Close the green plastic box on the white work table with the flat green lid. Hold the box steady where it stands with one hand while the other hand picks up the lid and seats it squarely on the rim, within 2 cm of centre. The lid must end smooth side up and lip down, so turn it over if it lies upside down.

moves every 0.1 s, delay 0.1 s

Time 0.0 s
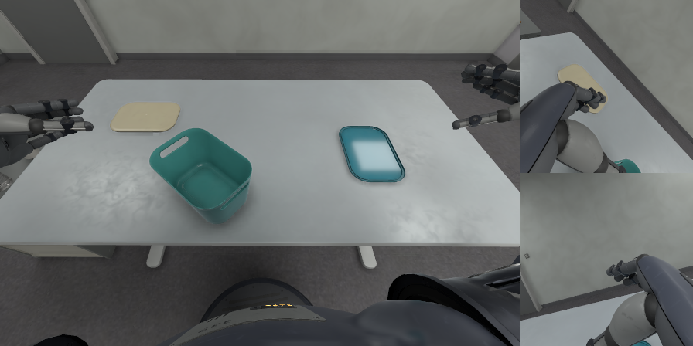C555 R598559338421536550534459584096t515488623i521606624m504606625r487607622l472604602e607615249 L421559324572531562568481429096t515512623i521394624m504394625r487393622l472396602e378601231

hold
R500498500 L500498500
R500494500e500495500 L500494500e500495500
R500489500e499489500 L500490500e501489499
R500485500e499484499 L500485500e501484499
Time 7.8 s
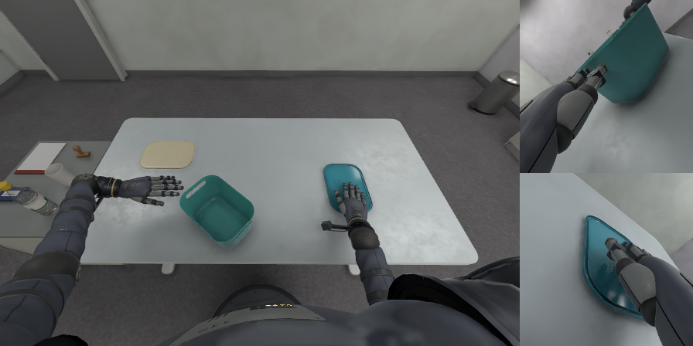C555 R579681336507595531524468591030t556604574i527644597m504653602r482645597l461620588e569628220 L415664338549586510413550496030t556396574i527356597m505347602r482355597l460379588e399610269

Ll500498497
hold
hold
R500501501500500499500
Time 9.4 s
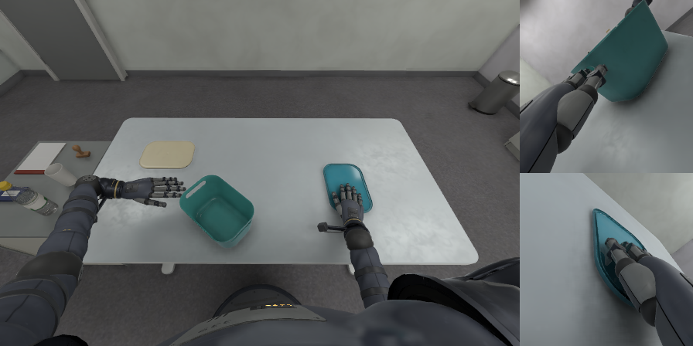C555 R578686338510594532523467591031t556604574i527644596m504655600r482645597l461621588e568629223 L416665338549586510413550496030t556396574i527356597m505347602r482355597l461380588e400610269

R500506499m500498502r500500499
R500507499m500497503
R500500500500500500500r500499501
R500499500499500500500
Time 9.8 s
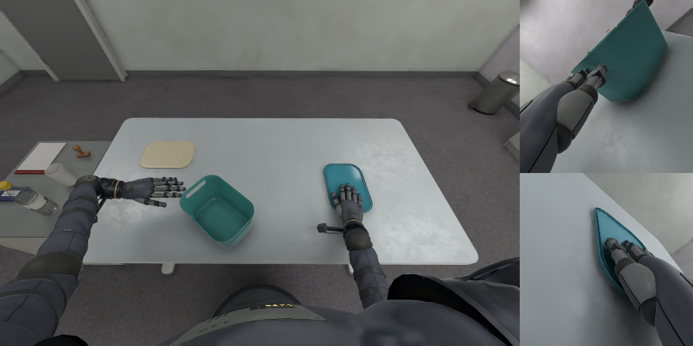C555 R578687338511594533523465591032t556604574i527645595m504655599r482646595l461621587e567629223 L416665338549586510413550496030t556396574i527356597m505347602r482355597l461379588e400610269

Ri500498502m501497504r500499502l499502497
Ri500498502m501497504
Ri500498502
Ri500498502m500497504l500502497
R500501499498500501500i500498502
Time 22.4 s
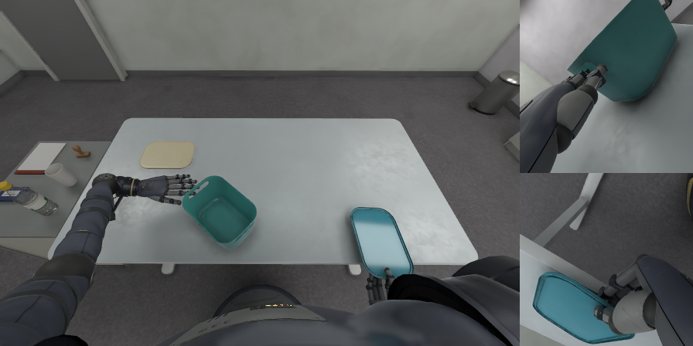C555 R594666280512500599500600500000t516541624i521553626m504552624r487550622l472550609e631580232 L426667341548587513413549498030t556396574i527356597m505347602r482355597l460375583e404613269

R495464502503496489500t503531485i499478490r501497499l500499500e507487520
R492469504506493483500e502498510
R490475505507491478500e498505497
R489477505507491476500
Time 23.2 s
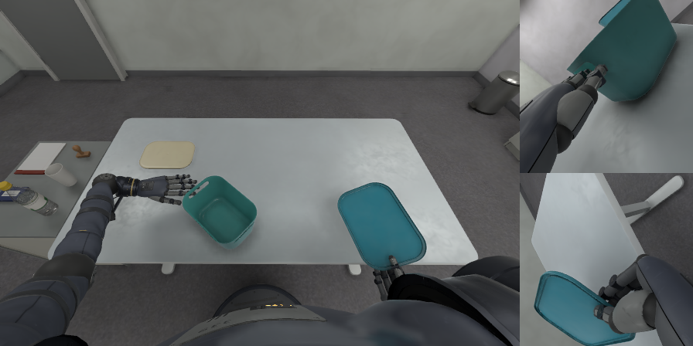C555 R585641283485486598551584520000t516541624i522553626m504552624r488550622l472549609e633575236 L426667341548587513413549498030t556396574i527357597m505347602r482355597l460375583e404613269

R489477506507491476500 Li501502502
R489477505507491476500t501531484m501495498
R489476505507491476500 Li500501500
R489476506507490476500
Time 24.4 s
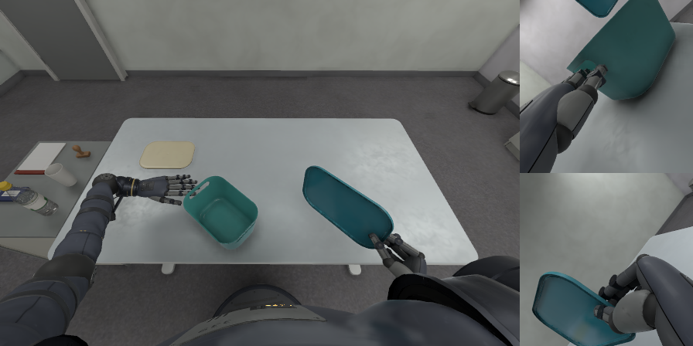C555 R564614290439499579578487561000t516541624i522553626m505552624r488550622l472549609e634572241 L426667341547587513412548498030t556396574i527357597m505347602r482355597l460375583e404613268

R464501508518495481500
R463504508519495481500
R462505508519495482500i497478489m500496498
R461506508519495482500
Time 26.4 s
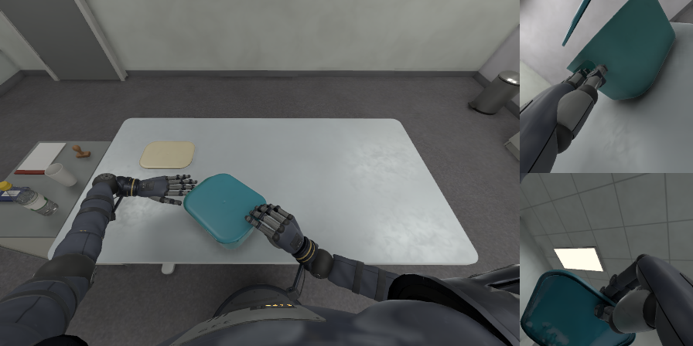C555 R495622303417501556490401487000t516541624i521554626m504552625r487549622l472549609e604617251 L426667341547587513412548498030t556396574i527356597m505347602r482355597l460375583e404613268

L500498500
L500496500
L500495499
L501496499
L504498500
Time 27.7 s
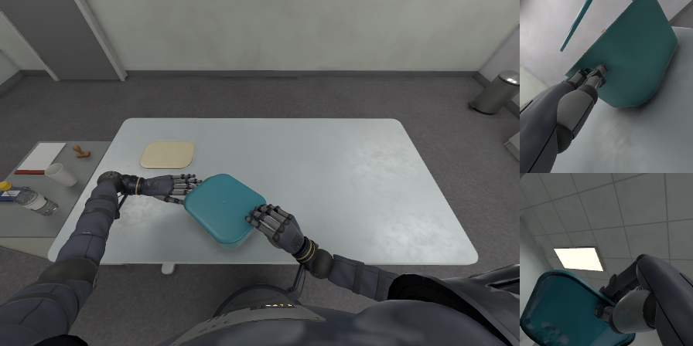C555 R495622303417501556490401488000t516541624i522554626m504552625r487549622l473549609e605617250 L430666341547587512412548500030t556396574i527357597m505347602r482355597l460375583e405615267

L500502500
L500502500
L500502500
L500502500i500501501
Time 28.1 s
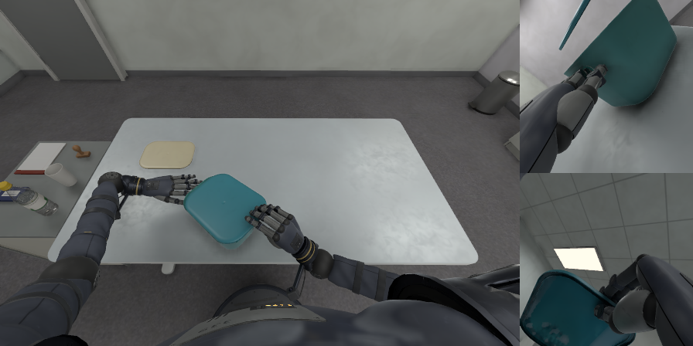C555 R495622303417501556490401488000t516541624i522554626m504552625r487549622l473549609e605617251 L430667341548587512412548500030t556396574i527356596m505346602r482355597l460375583e405615268

hold
hold
Li500502502m500501501
R500500500
R501505500499499500500t498529485l500499499 Li500502503
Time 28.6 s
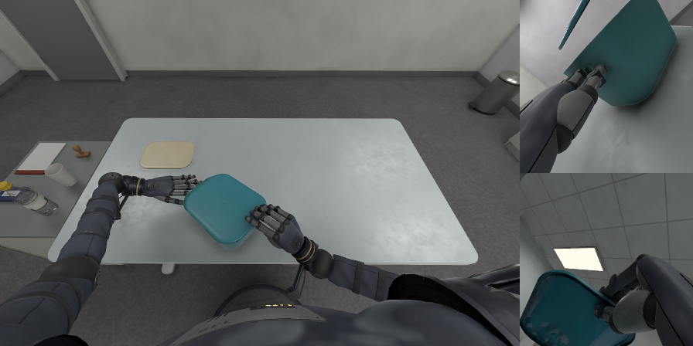C555 R495622303417501556490401488000t516541624i522554626m504552625r487549622l473549609e605617251 L430667341548587512412548500031t556396574i527356596m504346601r482355597l460375583e406615268

R502511500 Lm500502502
R503515500499499501500
R503516499
R502514499 Li500502502
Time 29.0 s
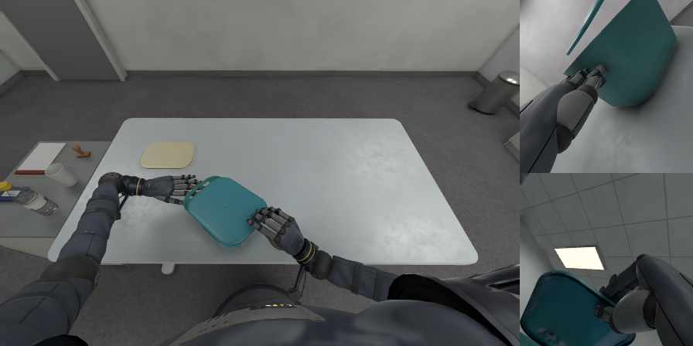C555 R496626303417501555491401489000t516541624i522554626m504552625r487549622l472549609e604617251 L430667341548587512412548500030t556396574i527356596m504346601r482355597l460375583e406615268

R501512500
R500511501
R500511501499500500500 Li499503503
R500510500
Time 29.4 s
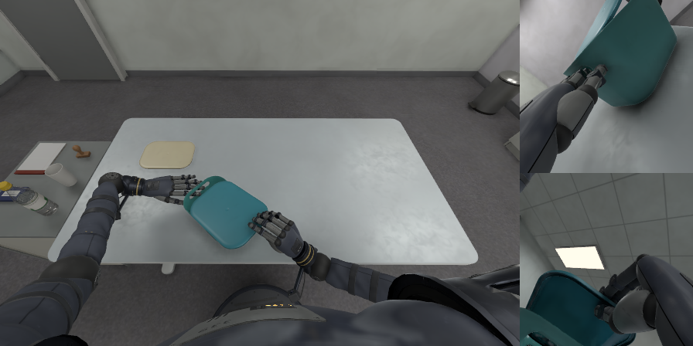C555 R496632303417501555491401489000t516541624i522554626m504552625r487550622l472549609e602619251 L430667341548587512412548500030t556396574i527356596m504347602r482355597l460375583e406615268

R500511500 Lm500502502
R500511500
R500511500 Lm500502502
R499511500 Li500502503m501502503
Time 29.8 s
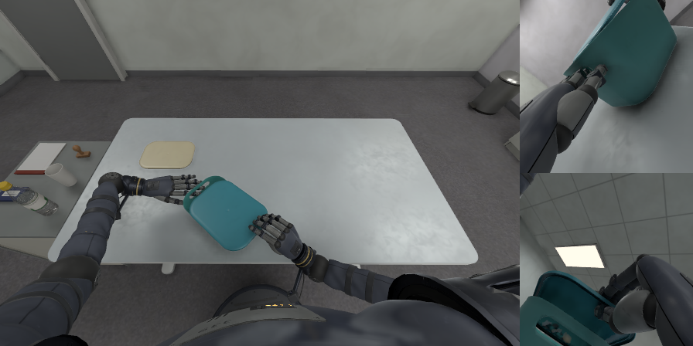C555 R497637303417501555491401490000t516541624i522553626m504552625r487550622l472548608e600620251 L430667341548587512413548500030t556396574i526357597m504347602r482355597l460375583e406615268

R499510500
R500509500
R500507500t498523490i497481492m500498499r501496498 Li500502502m501502502
R500504500t499508498i499494498m500499500r500499499
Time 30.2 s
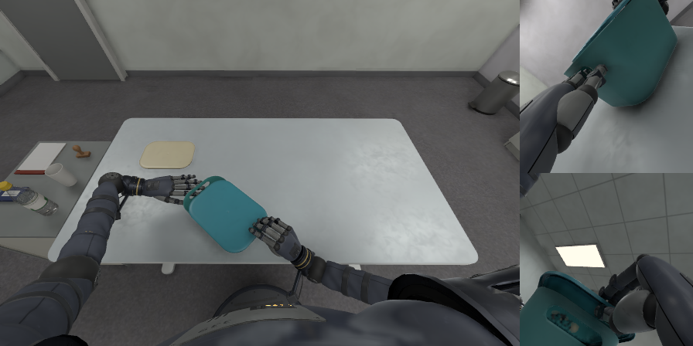C555 R497641303417501555491401490000t516541624i522553626m504552625r487550622l473548608e598622251 L430667341548587512413549500030t556396574i527356597m504347602r482355597l460375583e406615268

Rt500499500i499501500m500501500r500501500l500501500
Rt500499499i499503500m500503500r500503500l500503500 Li500502503m500501502
Rt500498499i500505500m500504500r500504500l499504500
Rt499497499i500505500m500505500r500505500l499505500 Li500502503
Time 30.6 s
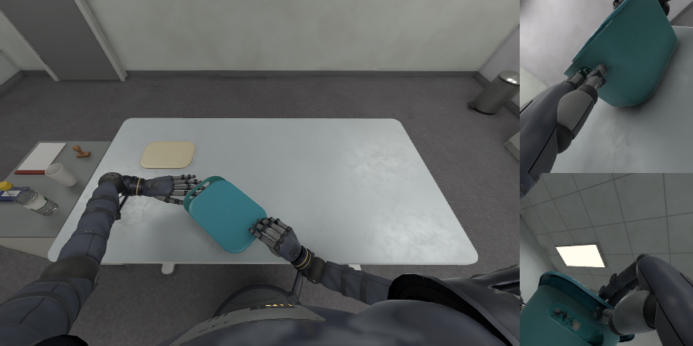C555 R496642303417502555491401490002t516538625i522555626m504554625r487551622l473550608e597622251 L430667341548587512413549500030t556396574i527356596m504346602r482355597l460375583e406615268

Rt499488500i500512499m500511500r500516501l499514501 Li500503503m500504504
Ri499510499m500510500r500513500l499514501 Lm501501501
Rt500493500i499507499r500510500l500513501 Li500502502m501504504
Rt500498500l501507500 Lm501501501
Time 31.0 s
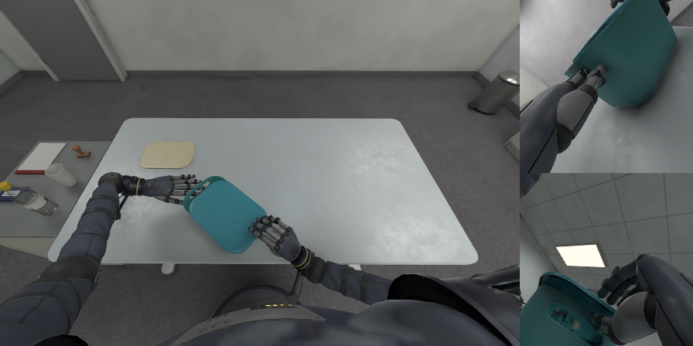C555 R496642303417502555491401490023t515527624i521566625m504565625r487565622l471564609e597622251 L430667341548587512413549500030t556396574i527357597m504347603r482355597l460375583e405615268

Rm500501500l501504500 Li500503502
Lm500500499
Rr501500500
Li500502502m500501500
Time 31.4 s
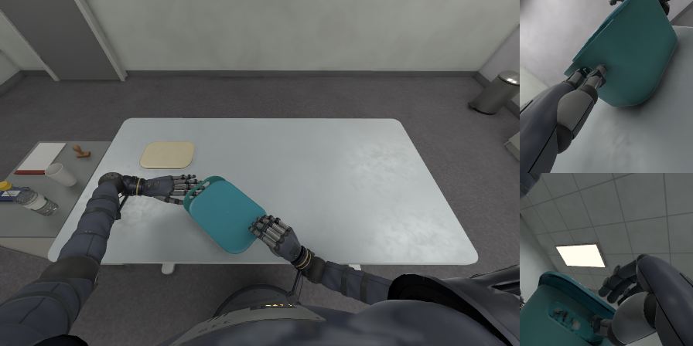C555 R497642303417502555491401490025t515527624i521567625m504566625r487567622l472569609e597622251 L430667341548587512413548500030t556396574i527357597m504347602r482355597l460375583e406615268

Li500501501m500501501
R501500500
R505500497 Li499501501m501500501
R511500493 Li499501501m501501502
R517500489 Li499500501m501502503
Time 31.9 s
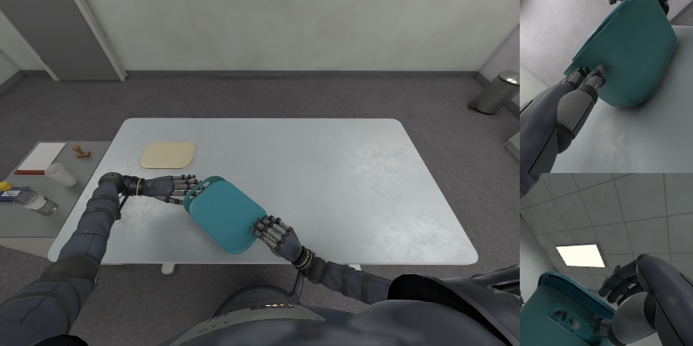C555 R497641303417502555491401490025t515527624i521567625m504567625r488567622l472569609e598621251 L430667341548587512412548500030t556396574i527357596m504346601r482355597l460375583e406615268

R520499487499500499500
R517495489494501494500 Li500501502
R512491492487501489500 Li500503504m500502502
R508487494482502485500e534469491
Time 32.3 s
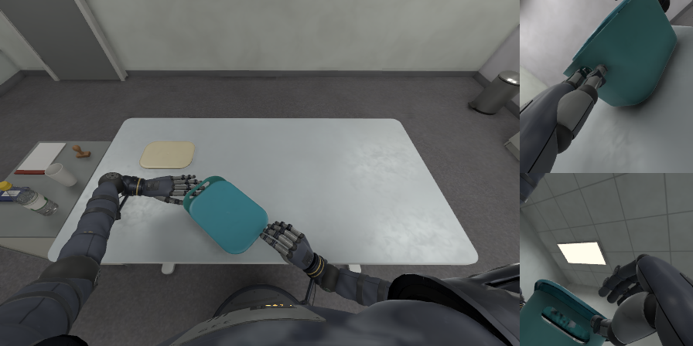C555 R505641298417507556487401494025t515527624i521567625m504567625r488567622l472569609e606616247 L430667341548587512412548500031t556396574i526356596m505346601r482355597l460375583e406615268

R506486496481502484500 Li500503504m500502502
R504488497483501485500 L500501500i500503504
R502491498487501488500 Li500503503
R501495499493501494500 Li500502502
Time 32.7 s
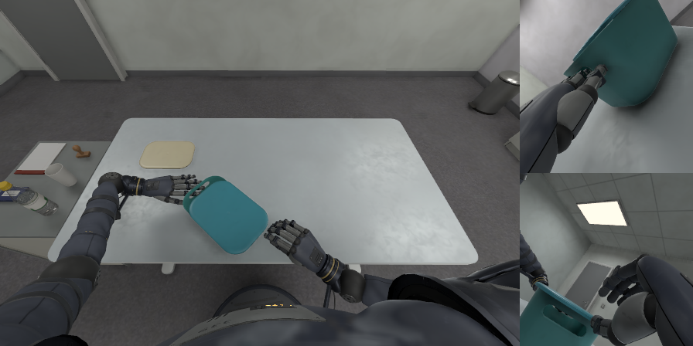C555 R508637296424540551465408520025t515527624i521567625m504567625r488567622l472569609e619603243 L430667341548587512413548500030t556396574i527356597m504347602r482355597l460375583e405615268

Li500503503
hold
R500500500500500500500
hold
hold
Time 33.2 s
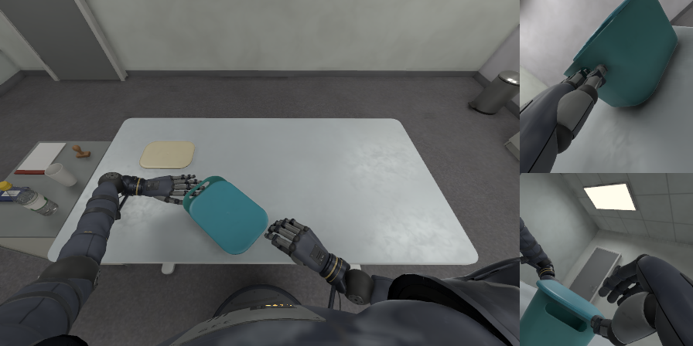C555 R509636295427547549461412526025t515527624i521567625m504567625r488567622l472569609e621600242 L430667341548587512413548500030t556396574i527357597m504347602r482355597l460375583e405615268

Rt515505500i501511501m500505502r500501500
Rt538523492i502536498m500519504r499512502l499505500
Rt549542478i504560485m500551500r497542499l495518498 Li499502502m501501502
Rt536556462i504558475m500576480r496558490l491536491
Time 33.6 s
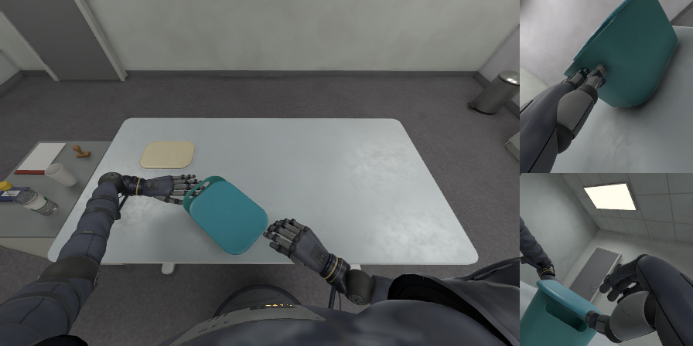C555 R509636295427547549460412526027t523529625i521573626m504569626r488568622l472569609e621600242 L430667341548587512413548500030t556396574i527357597m504347602r482355597l460375583e405615268

Rt504558455i503538476m500563474r496561474l490543481
Rt489539469i502518484 Li500502502m501502501
Rt488519485i501508492m500510490 Lm501505505
Rt494506496m500504495r499506494l499507493 Lm501503503
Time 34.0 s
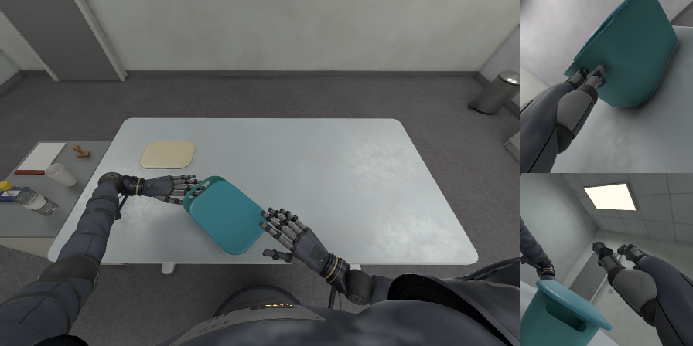C555 R509636295427547549461412526031t563598578i526640601m504649606r483639603l461614594e621600242 L430667341548587512413549500030t556396574i526357597m504347602r482355597l460375583e405615268

R499500501500500499500t497502498l499505494 Lm501501501
R493503504497500494500t498501501r500501499 Lm501501500
R486506507493500489500t499500501
R480508509490499484500
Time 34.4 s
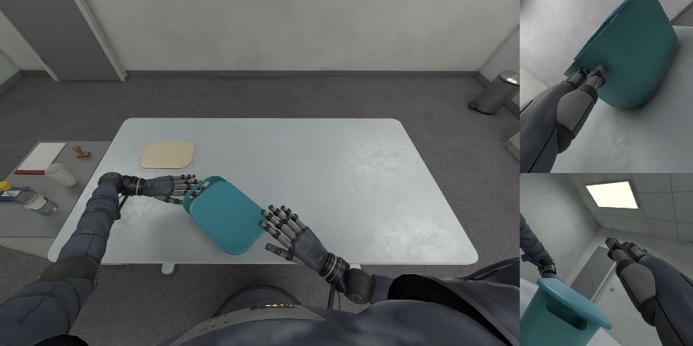C555 R507636296428551548457414528029t555604574i527643597m504653602r482645597l460622586e620601241 L430667341548587512413548500029t556396574i527357597m505347602r482355597l460375583e405615268

R476510510489499482500 Lm500502502
R475510510489499481500e443540453
R476511510488499480500t501500500e431541462 Li500501502
R476513512487499478500
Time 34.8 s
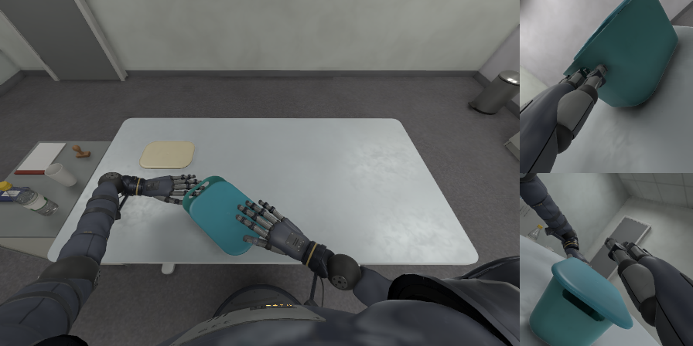C555 R498641300444574537437433539029t556604575i527643597m504653601r482645597l460622585e604614227 L430667341548587512412548500029t556396574i527357597m504347601r482355597l460375583e405615268

R475514514487499477500 Li500501501
R479514511489500482500 Li500502502m501502503
R487512506493500489500t498501500e472512514
R495511501497500495500e496504511 Li500502502
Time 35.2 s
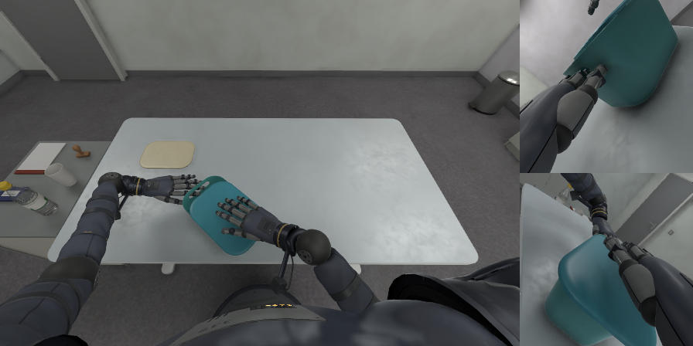C555 R490647304467591523421460547030t557603574i527643597m504653601r482645597l460622585e575628226 L430667341548587512412548500030t556396574i527356597m504347602r482355597l460375583e406615268

R499510500e507501507 Lm500501502
R500510500t501500500e508500504
R500508500 Li500501501
R499505501
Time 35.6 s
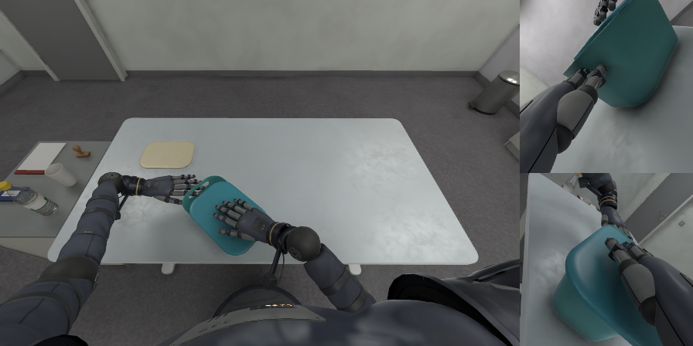C555 R488652305474595519419468549029t556604574i527643597m504653601r482645597l460622585e575629230 L430667341548587512412548500030t556396574i527357597m504346602r482355597l460375583e405615268

R497503502t499500500m501499502
R494502504t498501500m501499502
R491501506m501498503
R490501507t500501500m500498502
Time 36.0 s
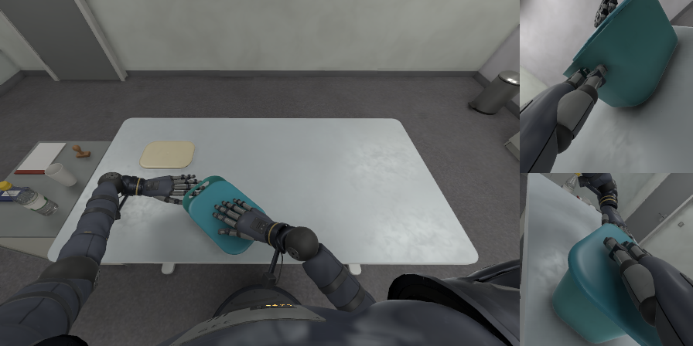C555 R486653306473594520419467549031t557603574i527644596m504655600r483645597l460622585e574629231 L430667341548587512412548500030t556396574i527357597m504346602r482355597l460375583e405615268

R491501507t500500499m500499502e494503512
R493501506t501500500i500499502m501498502e499503514 Li500501501
R494501506m501498503e500502514 Lm501502501
R494501505i501498502m501497503e498502512
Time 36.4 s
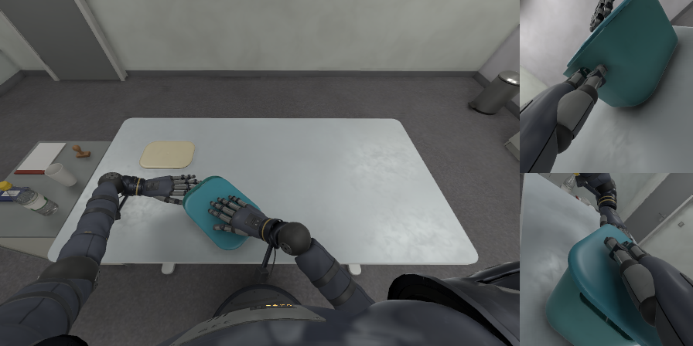C555 R483653309473594520419467549031t557603574i526644596m504655601r483645597l460622585e572631235 L430667341548587512412548500030t556396574i527357597m504346602r482355597l460375583e405615268

R494501505t499500500i501497503m501498502e496502509 Lm501501500
R494501505m501499501 Li500501502m501502501
R494502505t499500500i500499501m501498502e497502510 Lm501502502
R495502505m501497503e500501513
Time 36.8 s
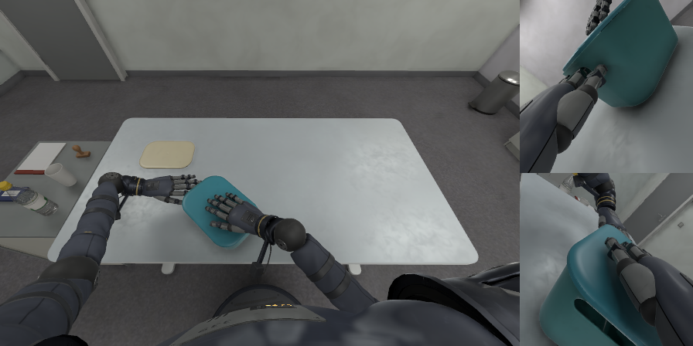C555 R481653311473594520419466549030t556604574i527643597m504654601r483645597l460622585e571632239 L430667341548587512412548500030t556396574i527357597m504347601r482355597l460375583e405615268

R496502504e501500512 Li500500501m500502503
R497501503m500499501e501500509 Li500501501m500502502
Ri500500499m500499501 Li499503503m500502503
R500502501i500501499 Li500502502
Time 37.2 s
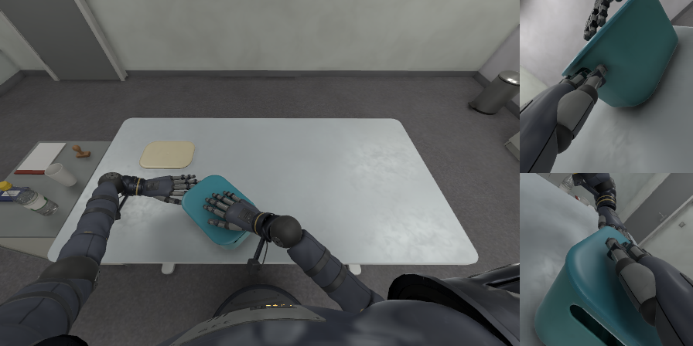C555 R479654313473594520419467549028t555604574i527643598m505652603r483645597l460622585e572632243 L430667341548587512413548500030t556396574i527356596m504347602r482355597l460375583e405615268

R499504501m500499501 Li500505505m501502503
R499504501 Li501500500m501500501
R500504501 Li501500499m501499500
R500505501i500499501 Li501500498
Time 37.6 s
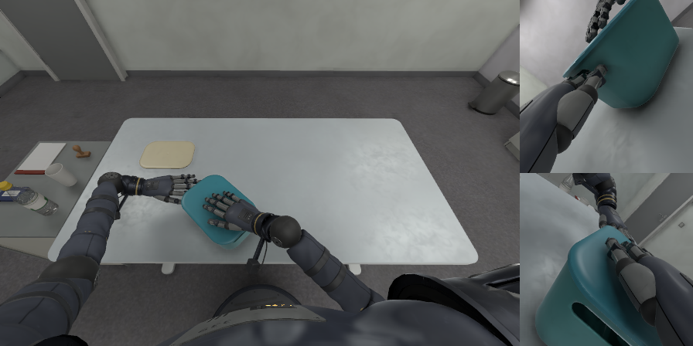C555 R478654313473594520419466549030t555604574i527644596m505654601r483645597l460622585e572632243 L430666341549587512413549500029t556396574i526358599m504348604r482355597l460375583e405615268

Rm499497503 Li501500499m500502502
R500504500m499497504 Li501500499m500498497
Ri500498502 Li502501498m499499498
hold
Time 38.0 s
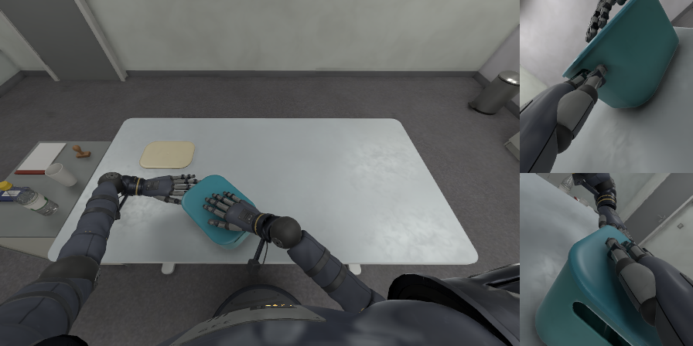C555 R478655313472594520420465548030t555604574i527644596m505654600r483645597l460622585e572632243 L430666341548587512413549500029t556396574i526357598m505347603r482355597l460375583e405615268

Rr500499501 Li501502500m500501500
Ri500498503m499496505 Li501498496m500501501
L500499500i500499500
L500496500i500496496m500501502
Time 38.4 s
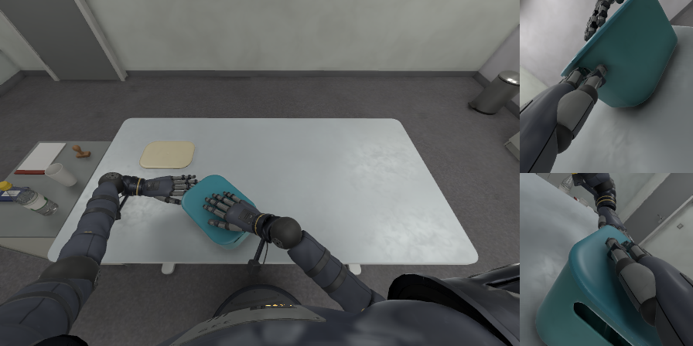C555 R478655313472594521420465548030t555604574i527644596m504654601r482645597l460622585e572632243 L430667341548587512412548500030t556396574i528358596m504346601r482355597l460375583e405615268

L497495501i499499501
Ri500498502m499497504 L493497501i499498499
Rr500499501 L489497500i499499500
Rm499497503 L485499499
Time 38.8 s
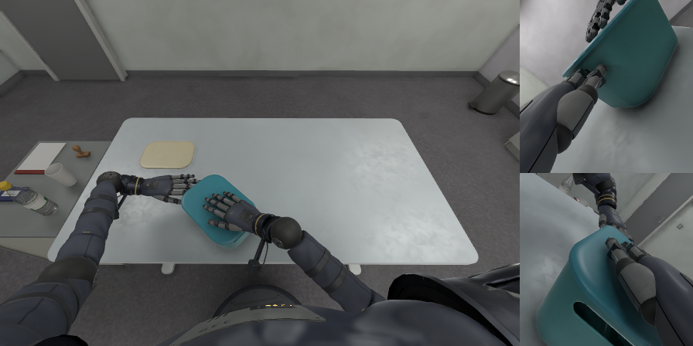C555 R478655313472594521420465548030t555604574i527644596m504655601r482645597l460622585e572632243 L429666341547587512412548500030t556396574i527357597m504347602r482355597l460375583e405614268

Ri500497503m499496504 L481498499
R500504501m500496505 L477495499
R500501501i501497503m500497503 L470489499m500500499
R500495500m500496504 L461481499
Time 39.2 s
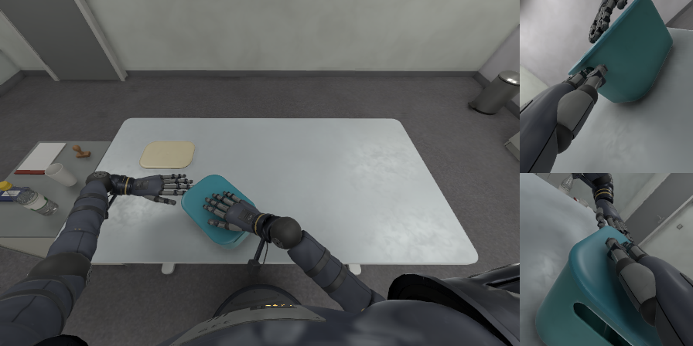C555 R478654313471594521420465548029t555604574i526643597m504653602r482644598l460622585e572632243 L421664340548587512412548500030t556396574i526356597m504347602r483355597l460375583e402612269

R505488501499500498500m499497503r500501500 L460478499i501500500
R513482502500500500500i500501500m499498501 L466480499
R526479504501500503500i499502498m500502497 L479486498
R537480505502500506500m500504495 L492493499
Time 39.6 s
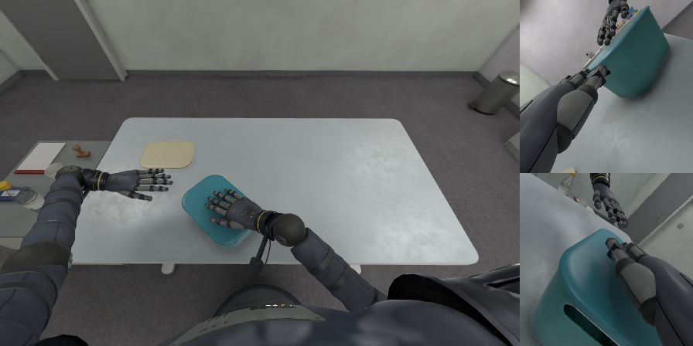C555 R481650313472594521419466548025t555604574i527642599m504647609r482645597l460622585e575631244 L405656340548587512412548500030t556396574i527356597m504347602r483355597l460375583e396604272

R544483506503500508500i500502497m501505494
R546484506503499508500i500502497
R541485506503499507500e551471500
R533488504502500506500m500504495e540473499
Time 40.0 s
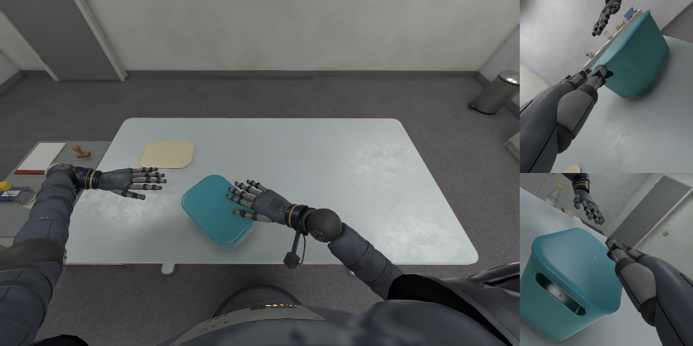C555 R498642316463590524423455546026t555604574i526642599m504649608r482645598l460622585e596623244 L403654340548587512412548500030t556396574i527356597m504347602r482355597l460375583e394603273

R522493503
R510497502501500501500
hold
hold
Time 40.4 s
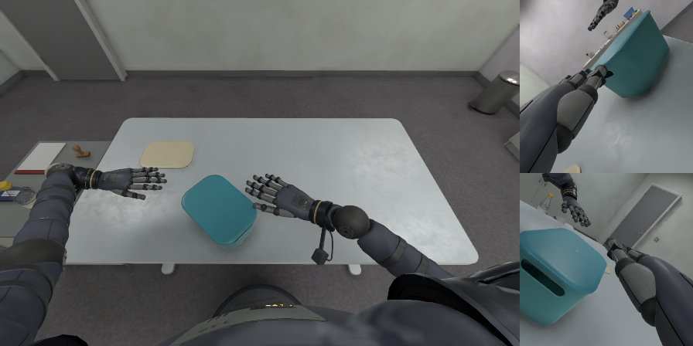C555 R508638317457587526426450545026t555604574i526641600m505650607r482645598l460622585e608614245 L403654340548587512412548500030t556396574i527356597m504347602r482355597l460375583e394603273

hold
hold
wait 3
Rm500504496
hold
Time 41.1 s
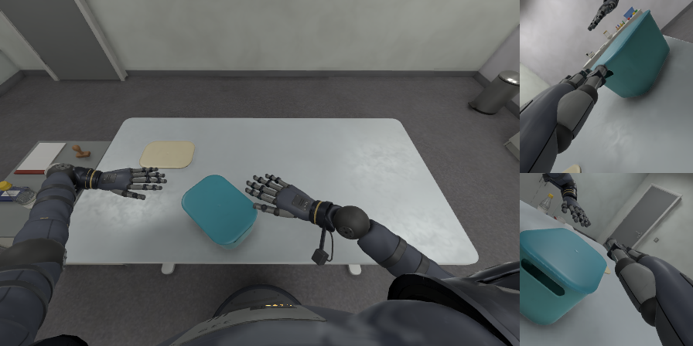C555 R508638317457587526426450545026t555604574i526641600m505650607r482645598l460622585e608614244 L403654339547587512412548500030t556396574i527356597m504347602r482355597l460375583e394603273

Rm500503496
Rm500503496
Rm500501499
hold
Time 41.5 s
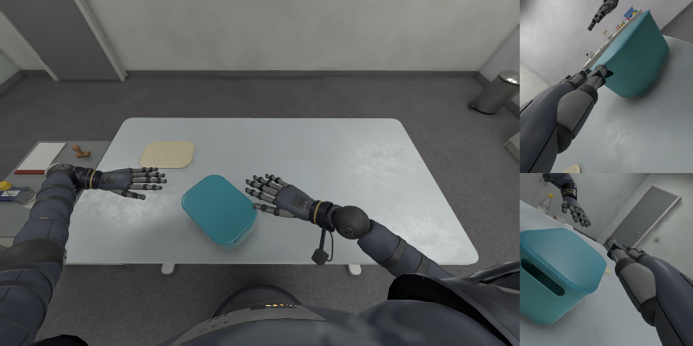C555 R508638317457587526426450545028t555604574i526641600m505653602r482645598l460622585e608614244 L403654339547587512412548500030t556396574i527356597m504347602r482355597l460375583e394603273

Rm500499501
hold
hold
Rm500499500
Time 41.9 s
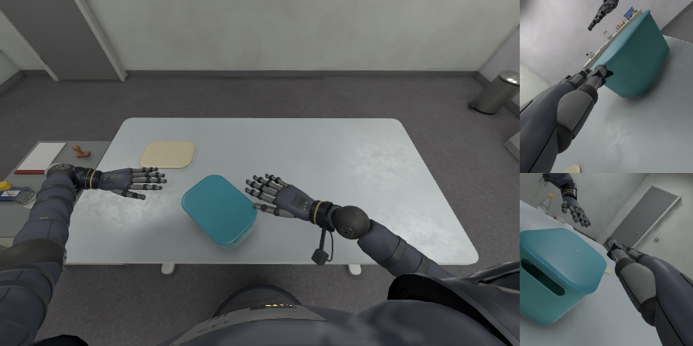C555 R508638317457587526426450545027t555604574i526641600m505652604r482645598l460622585e608614244 L403654339547587512412548500030t556396574i527356597m504347602r482355597l460375583e394603273

Rm500499500
Rm500499500
Rm500505494
Rm500506493
hold
hold
hold
Rm500499500
hold
Rm500503496
hold
Rm500506493
hold
hold
Rm500499500
hold
Rm500503496
hold
Rm500506493
hold
hold
Rm500499500
hold
Rm500503495
hold
hold
hold
hold
hold
hold
Rm500499500
Rm500503496
hold
hold
hold
hold
hold
hold
hold
hold
hold
hold
hold
hold
hold
hold
hold
hold
hold
hold
hold
hold
hold
hold
hold
hold
hold
hold
hold
hold
hold
hold
hold
hold
hold
hold
hold
hold
hold
Ri501502497
hold
hold
hold
hold
hold
hold
hold
hold
hold
hold
hold
hold
hold
Rm500499500
Rm500503496
Rm500504495
hold
hold
hold
Rm500499500
Rm500503496
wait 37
Ri500502497
done
